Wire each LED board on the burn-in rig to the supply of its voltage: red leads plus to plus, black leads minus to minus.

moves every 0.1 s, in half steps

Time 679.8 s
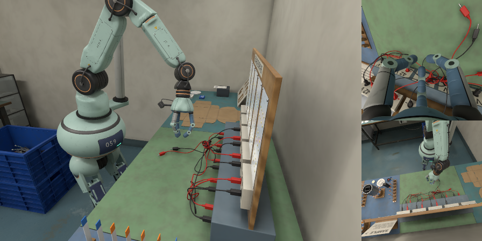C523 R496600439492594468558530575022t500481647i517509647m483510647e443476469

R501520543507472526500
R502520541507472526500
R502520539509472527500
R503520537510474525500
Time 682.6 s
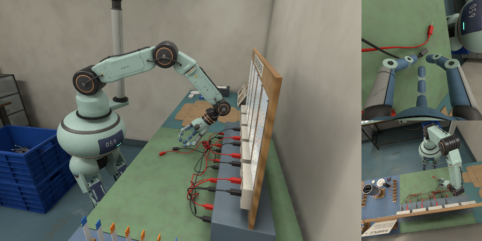C523 R500630472430571493456465583022t500481647i517509647m483510647e480525477

R500504500
hold
hold
R487496500499500504500
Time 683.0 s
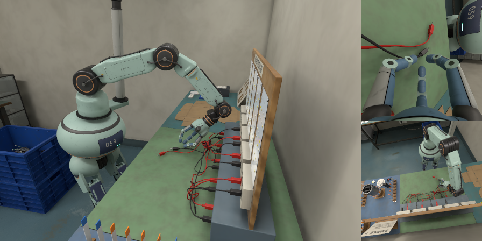C523 R500630472429570494456462581022t500481647i517509647m483510647e481527476

R473496498498498506500
R469510497
R474524496
R480526497
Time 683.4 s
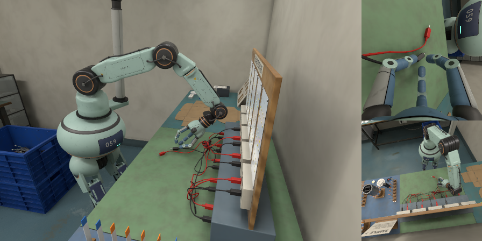C523 R494632471427568492456462581022t500481647i517509647m483510647e480525476

R482520497
R485512499
R490508498t500505500i496498500m505497500
R496506499
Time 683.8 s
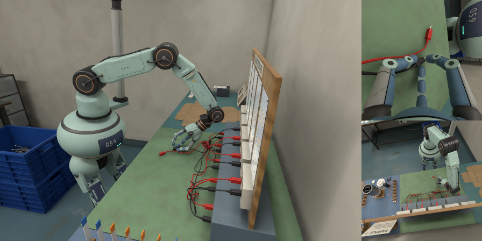C523 R491635471427568492456462581022t500481647i517509647m483510647e481526475

R498504499t500505500i496498500
R500504500t500500499i495497500m501499500
R500504500t500499500m500499499
R500504500t500504499i496498498m506495497
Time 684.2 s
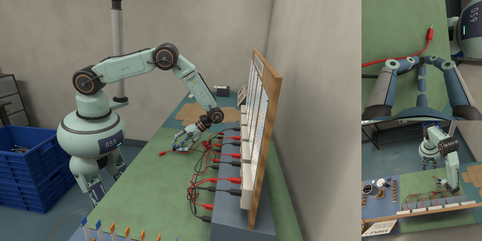C523 R490636471427568492456462581014t500485646i512507647m486509648e481526475

Rt500509497i492495495m511493494
Rt500512495i489494492m515490491
Rt500508496i494497496m510492494
R500492500
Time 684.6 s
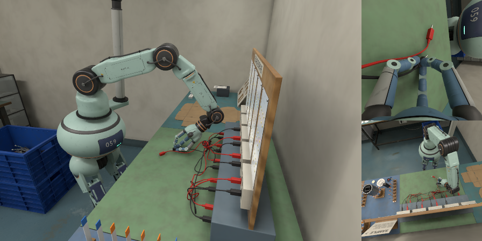C523 R491636471427568492456462581006t500487646i505503643m490509646e481527475

R502484501i498499499m509492495
R506478502
R508474501
R506482500
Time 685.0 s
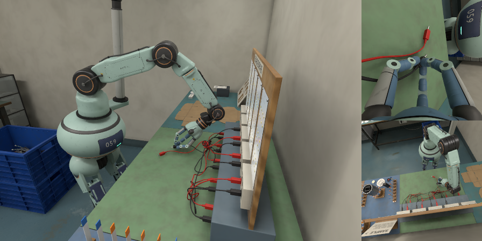C523 R492632471427568492456462581005t500487646i505503643m490510646e480524476

R502494501499500502500
hold
R500500500
R500498500499500497500t500509496i496498498m511490493
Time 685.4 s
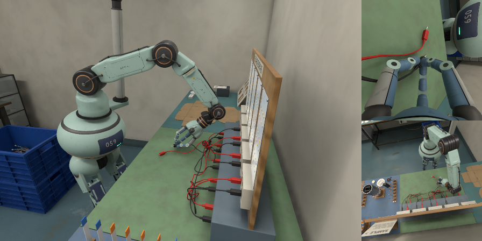C523 R492631471426567492456462582005t500487646i505503643m490510646e480524476

R500494500486502491500t500514493i490494493m517486488
R499490502475504482500t500516492i488493491m519485486
R500486506472504479500
R500484504472506477500t500515492i490494493
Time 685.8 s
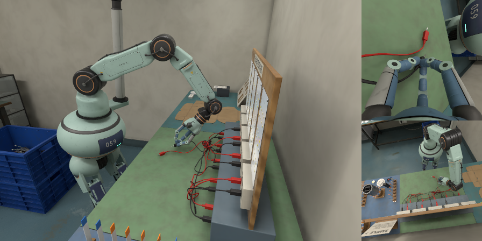C523 R492629471434573483455480587003t500488646i503502641m491510646e477516479

R501484503473506475500t500514492i491495494
R501484503476506474500
R501482503480508473500
R503480503481510471500i491496495m518485487
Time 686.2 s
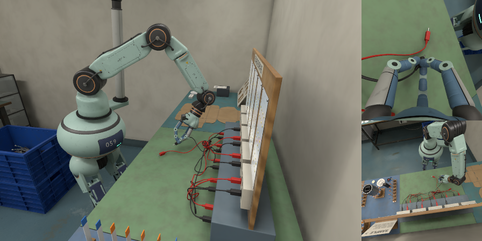C523 R493626472448581473459504591003t500488646i503502641m491510646e472506482

R504482501483510470500
R503482503485510471500
R504480501488512470500
R506478502490514469500
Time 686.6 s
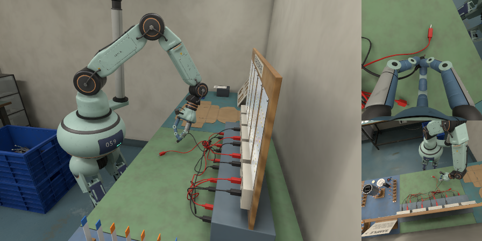C523 R494623472463587467468521592003t500488646i503502642m491510646e466496484

R506480502492514469500
R506480502494516470500t500513493i493497495m517485487
R508478501499516470500
R511478500501516468500
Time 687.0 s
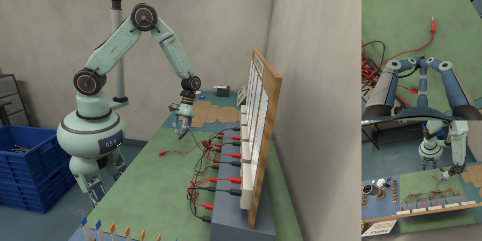C523 R496618473482593467487531594003t500488646i503502642m491510646e458488484

R511478500501518468500i493497496
R510480502503520469500
R513480500505520470500
R515478501507520471500
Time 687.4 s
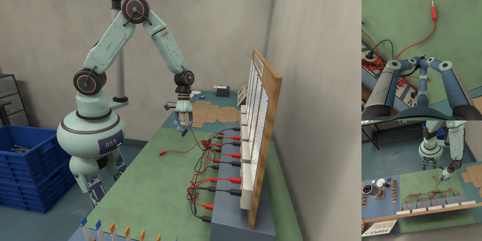C523 R499614473498595470506530595003t500488646i503502642m491510646e451481483

R516478502509520471500
R516480502511520472500
R517482500512520473500
R517482500514522473500m517484487
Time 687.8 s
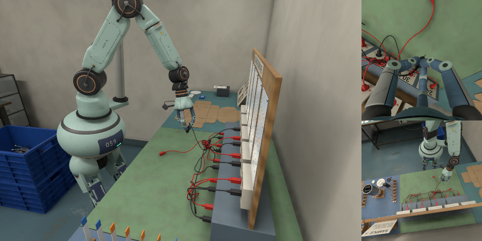C523 R503609473516596477528518594003t500488646i503502642m491510646e445476481

R519480501516522474500
R519482501517522477500
R521484501519522477500
R521484501520520480500
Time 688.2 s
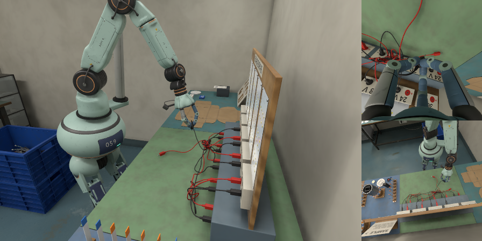C523 R508605474531594486546499589003t500488646i503502642m491510646e440473478

R523484500520520480500
R523486500522522481500
R523486502523522483500
R525486501525520484500
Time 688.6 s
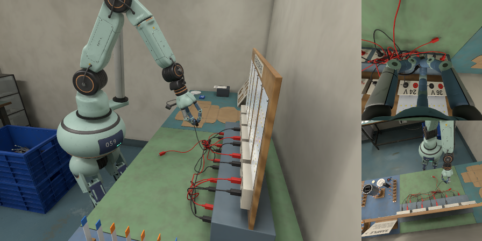C523 R513601475542591495558477578003t500488646i503502642m491510646e438472476

R527488502525520484500
R526490499526520486500
R526490499528518487500
R526490499530518490500i493498497m517483487
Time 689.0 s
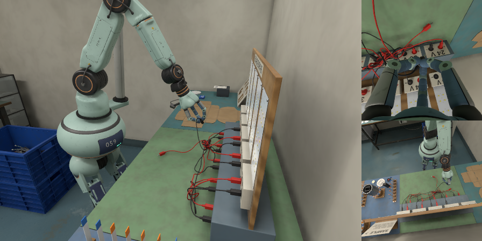C523 R519599475551586506565456562003t500488646i503502642m491510646e438473474

R525492501529518492500
R525494501530518494500
R525494501530516494500
R526494499532516495500
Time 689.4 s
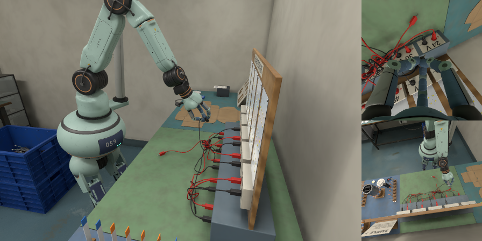C523 R525597476557580518570442541003t500488646i503502642m490509647e441475471

R524496498533514497500t499513493i494499497m517483487
R524498498532514499500t499514493m517483486
R524498498532514499500t499513493i495499497m516483487
R524500498532512499500i494499497m517483486
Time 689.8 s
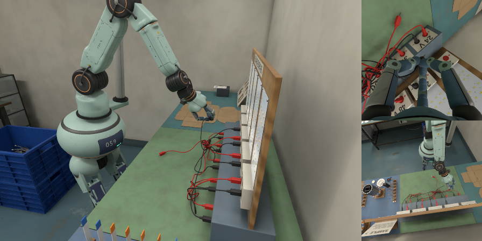C523 R531596476560574531573434517003t500488646i503502642m490509647e444478467

R522500498533512502500t499515491i492498495m519482484
R522500498533510504500t499517490i490497494m521481482
R522500500532508506500t499515492i492498496m519482485
R522502500532508506500t499513492i494499497m517483486
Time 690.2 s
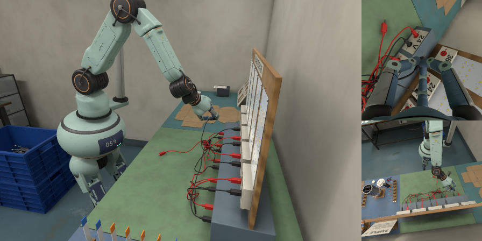C523 R535596476560567544576435495003t500488646i503502642m490509647e449483462

R520504499533508508500t499513493i495500498m516483487
R517502496533506510500t499515492i493498497m518482485
R517502496533504510500t499517490i491497494m521481482
R518504498533504510500t499515491i493498496m519482484
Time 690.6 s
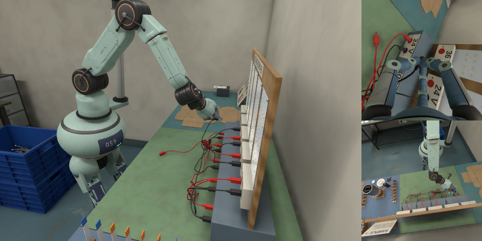C523 R539596476558559556580445476003t500488646i503502642m490509647e454489458

R518504498532504512500t499514492i494499497m518482485
R514504497529502513500t499514492
R507502498518500509500t499513493i495500498m517483486
Rt499513493
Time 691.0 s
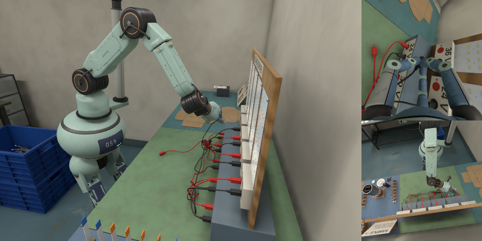C523 R542597476554552566584457465003t500488646i503502642m490509647e458495454

Rt499513493
R500500500t499513493i496500498
Rt499513493
hold
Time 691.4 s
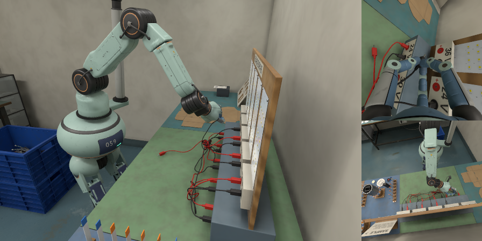C523 R542597476554552567584458465003t500488646i503502642m490509647e458495454

R502500505
R505498508
R507496509
R505496508t499514492m518482485
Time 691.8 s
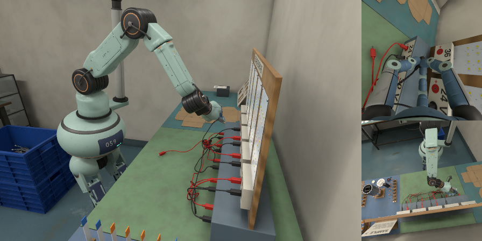C523 R543597477554552567584458465003t500488646i503502642m490509647e459495455

R505498510t499514492
R505498510t499514492
R507496509t499514493
R507496509t499514493
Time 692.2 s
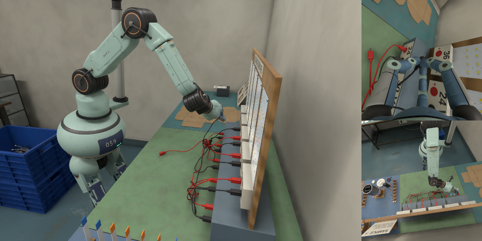C523 R544596479554552567584458465003t500488646i503502642m490509647e459495456

R505498510t499514493
R505498510t499514492i496500499
R505496510t499514492i497500499
R505496508t499513492
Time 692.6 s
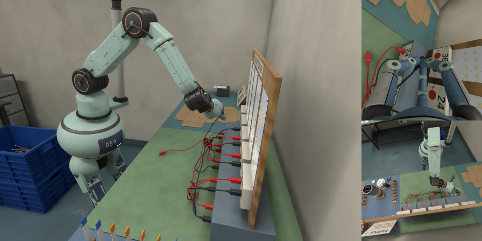C523 R545595482554552567584458465003t500488646i503502642m490509647e459495457

R505498508t499513493
R507498511t499513493m518483486
R507498511t499514493m518483485
R505496510t499514493
